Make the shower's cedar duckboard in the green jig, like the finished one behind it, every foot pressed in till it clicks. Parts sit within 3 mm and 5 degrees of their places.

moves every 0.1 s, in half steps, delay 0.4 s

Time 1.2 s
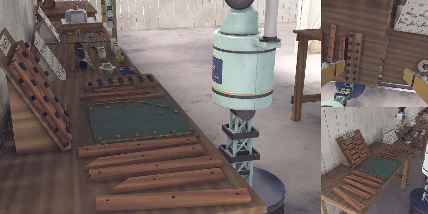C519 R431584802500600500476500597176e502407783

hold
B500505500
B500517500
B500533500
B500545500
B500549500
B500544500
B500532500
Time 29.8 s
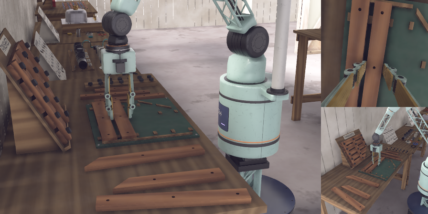C519 R458643646500600500597500524056e514461683

R505468489500498500500
R507466477500494500505
R514468456500488500500
R521474435500482500500
R528486409502474500500
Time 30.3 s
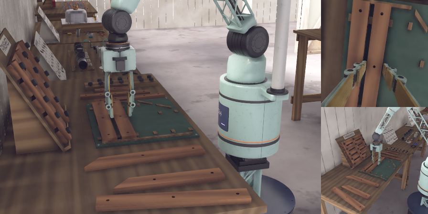C519 R459639645500600500597500525056e516459684

R534496394500470498500
R535502386500468498500
R537500388498468500500
R537500388498468500500
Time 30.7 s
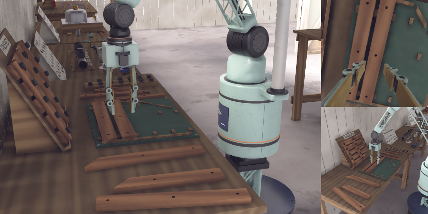C519 R463634633499600500593501536061e522458679

R537500388496470499500
R537502386496470499500
R537502386496468499500
R537500386496468499500
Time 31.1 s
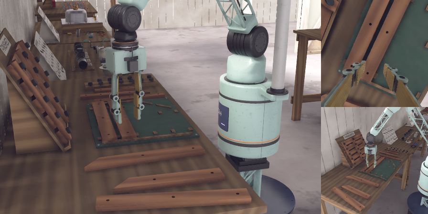C519 R470634610499600502582500557061e526462665

R535502386496468499500
R535502386496468499500
R537502386496468499500
R537500386496468501500
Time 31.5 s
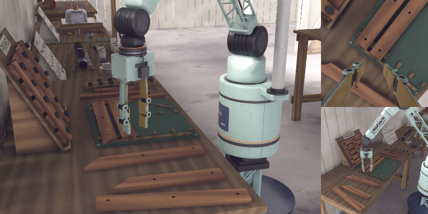C519 R478634586500600502568499573061e530468653

R537502388496468501500
R535500386496468501500
R535502386496470499500
R537502386496470499500
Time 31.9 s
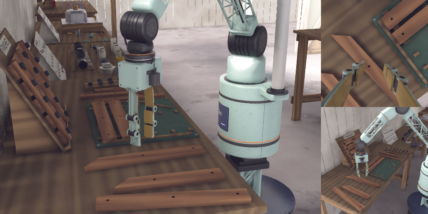C519 R485634563500600502549499587061e534475640

R535502386496468499500
R535502386496468501500
R535502388496468501500
R534502392496470501500
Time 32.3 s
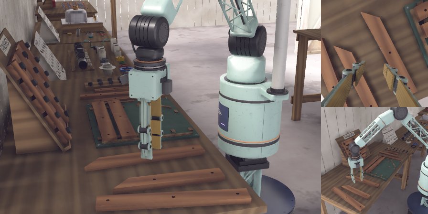C519 R493634540500600502529498596061e538485627

R531504401496474499500
R525508418496478499500
R519514435494482501500
R512520456494488501500
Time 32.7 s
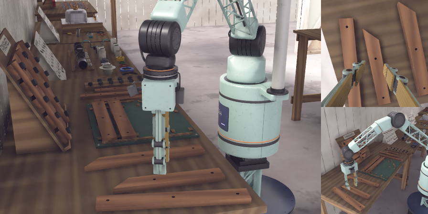C519 R500634517500600502507498600061e542498613

R506522473496492501500
R500522488
R499514496
R498508500
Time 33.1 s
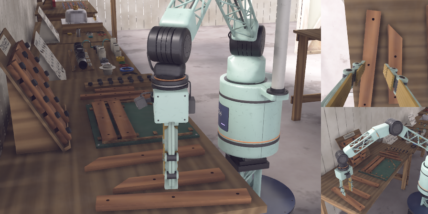C519 R505636503500600501493499600061e544509605

hold
hold
hold
R503504495
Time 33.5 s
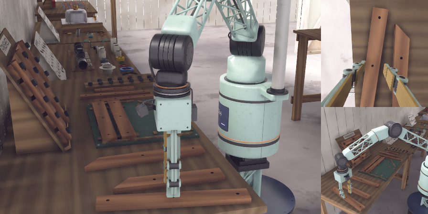C519 R505639501500600501492499600061e544511604

R507510491
R507516491
R505520495
R502518500
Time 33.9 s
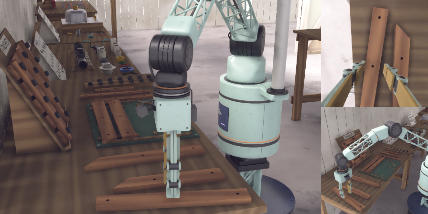C519 R505639501500600500492500600061e544511604

R500516500
R498510500
R500508500
hold
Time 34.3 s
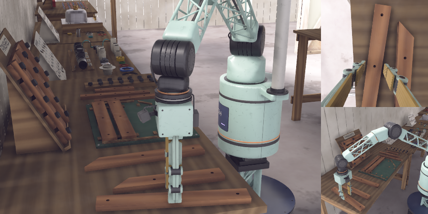C519 R506643500500600500492500600061e545514602

hold
hold
R500500500500500500460
R500500500500500500460
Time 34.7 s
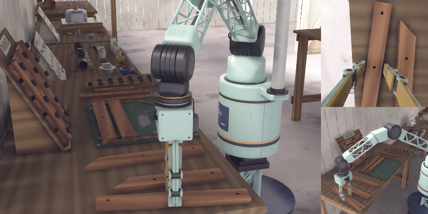C519 R506645500500600500492500600061e544514602

R500500500500500500460
R500500500500500500460
R500500500500500500490
R500500500500500500490
R500500500500500500490
hold
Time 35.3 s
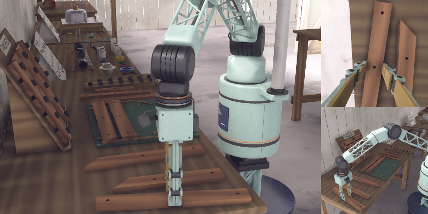C519 R506645500500600500492500600051e544514602

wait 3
R500486500
R500472500
R497452508500504500500
R495446521500506500500
R492450544500512498500
R488462562500516498500
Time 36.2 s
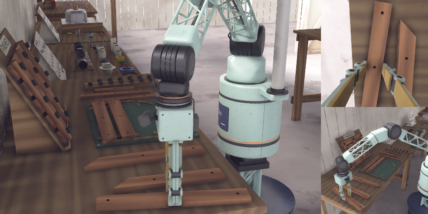C519 R506643500500600500492500600051e545513602

R481480583502522498500
R477490600504526499500
R476498608504528499500
R477498612504530499500
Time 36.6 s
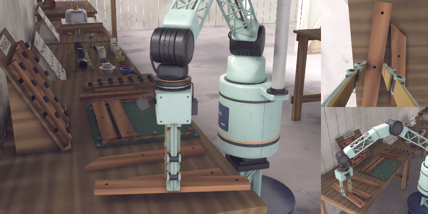C519 R505634506500600499498501600051e545502610

R475498612504530499500
R477498610504530497500
R476498608504528499500
R476500608504528499500
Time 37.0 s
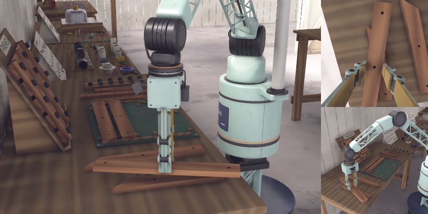C519 R501632526499600498516502599051e543487623

R477500610504528499500
R475500610504530499500
R475498610504530499500
R475498610506530499500
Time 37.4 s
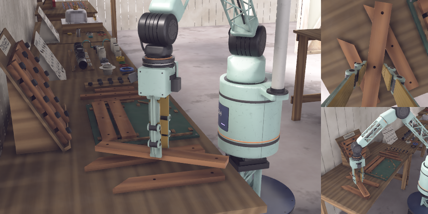C519 R496632549500600498537502593051e540476636

R477498610506528499500
R476498608504528499500
R477500610504530499500
R474498608504530499500
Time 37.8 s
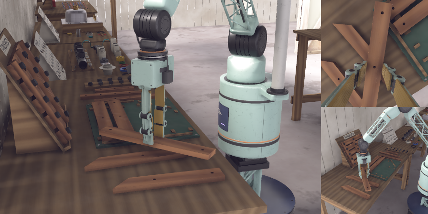C519 R491632571500600498556502583051e538467648

R474500608504530499500
R475498610504528499500
R475500610504528499500
R475498610504530501500
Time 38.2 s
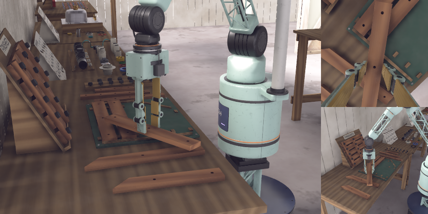C519 R487632594500600498572501569051e535460661

R474500608505530503500
R476500606505528505500
R477500600503526508500
R480500592503524508500
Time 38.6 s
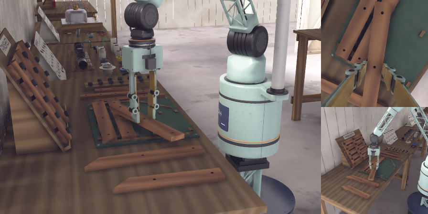C519 R482632617500600498585501553051e533455674

R482504575503520508500
R486512558505516507500
R489520538505512507500
R493524523
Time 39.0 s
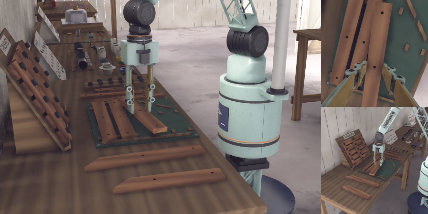C519 R477632638496600498594504535051e532450685

R495524511503502504500
R498518502
hold
R500502498500500500500
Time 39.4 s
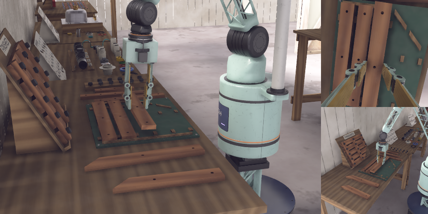C519 R475635649491600499597508524051e531450687

hold
hold
R498506500
R498514502
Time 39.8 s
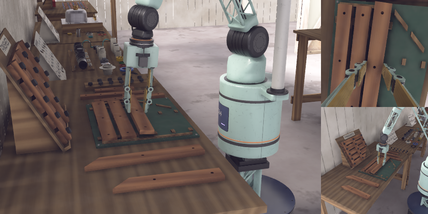C519 R475638650490600500597509524051e529452686

R498514500
R500508498
R501502496
R503502495
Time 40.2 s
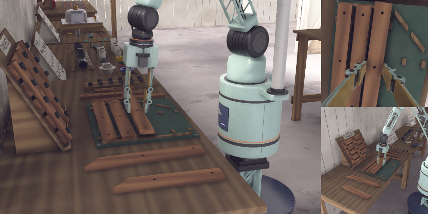C519 R474639650491600500597509524051e528452685

R502504498498500500500
R500506500496500499500
R503506504
R506502503
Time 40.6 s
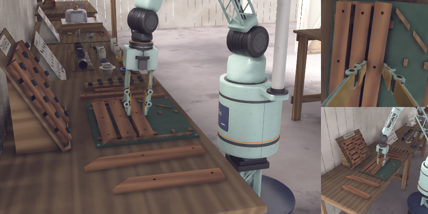C519 R474641650491600500597509524051e527453684

R505504503501500496500
R502504502503500490500
R498506500504500485500
R498508500503500490500
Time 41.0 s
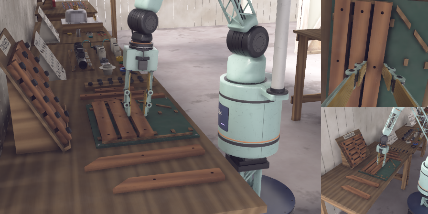C519 R475642650491600498597509524051e527453685

hold
R500504502500500502500
hold
hold
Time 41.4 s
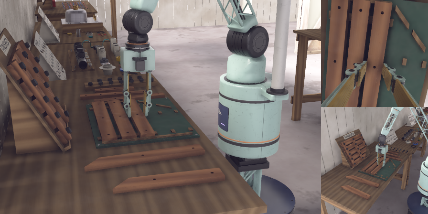C519 R474642650500600500597500524051e522456684

R500504500500500502510
R500504502500500502505
R500504500500500500500
R500504500
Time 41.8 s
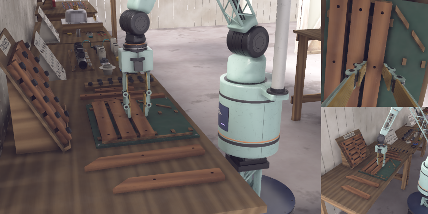C519 R474643650501600500597499524051e522456684

hold
hold
hold
hold
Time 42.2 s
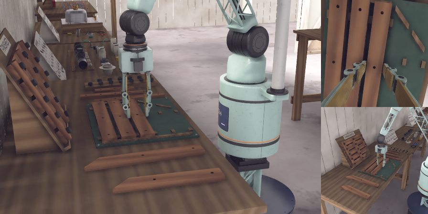C519 R474643650500600500597500524058e522456684

R500492500
R500480500
R501468494500496500500
R502462486500492500505
R504466471500484500500
R506474459500478500500
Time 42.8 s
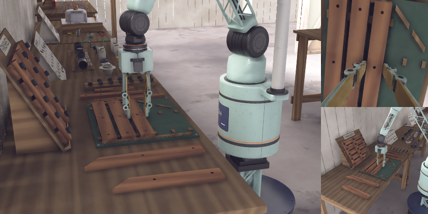C519 R474642650500600500597500524056e523455685

R509488444500470500500
R511496436500464498500
R510500428498460498500
R510500428498460500500
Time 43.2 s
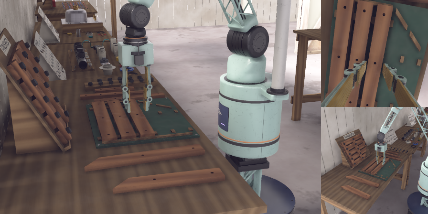C519 R475635646500600500595500532059e528452685

R510500428498460500500
R510502428498460500500
R510500426498462498500
R512500428498462498500
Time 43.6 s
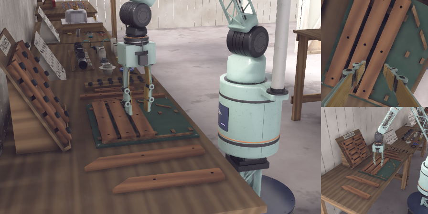C519 R477634632500600501583500555061e530454677

R510502428498460500500
R510500428496460501500
R510500428496460501500
R511500430498462498500
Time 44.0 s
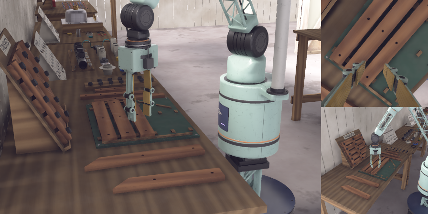C519 R479634617500600501565499576061e531458669

R510500428498462498500
R510500426498460500500
R512502428498460500500
R512500428496460501500
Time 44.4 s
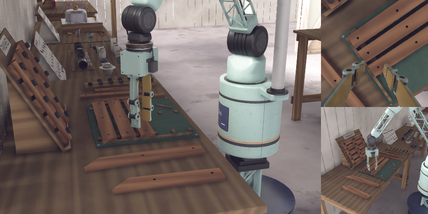C519 R481634603500600501540499592061e532462661

R511500430496462501500
R510500428496462501500
R509502432498464500500
R508502440498466498500
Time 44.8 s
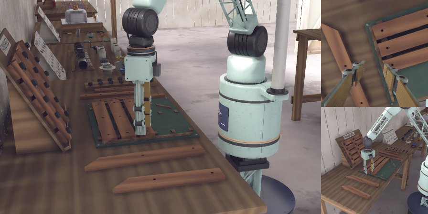C519 R484634588500600501513499599061e533466653

R507506449498472500500
R507510461498478500500
R506518471498486500500
R500524484498492500500
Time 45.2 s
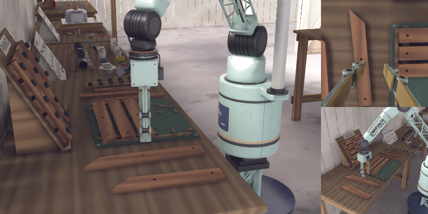C519 R486634574500600501486499599061e534471645

R499520492496496501500
R500514498
hold
hold
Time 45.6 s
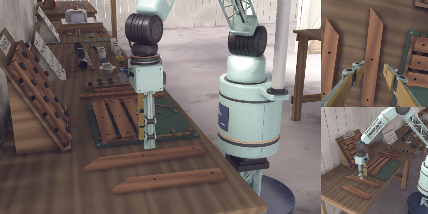C519 R487637566500600501472499596061e534475640

hold
hold
hold
R506506497
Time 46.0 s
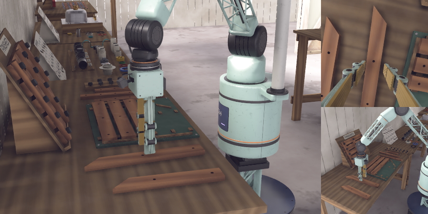C519 R487639565500600500471500596062e534475640

R509510495
R507516495
R504518497
R502520500
R502518500
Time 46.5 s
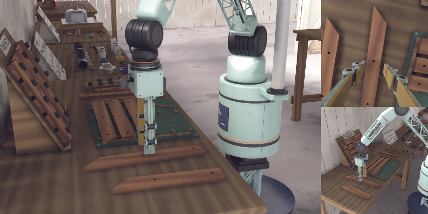C519 R487640565500600499471500596061e534476639

R500510500
R500506500
R500502500
R500502500500500500460
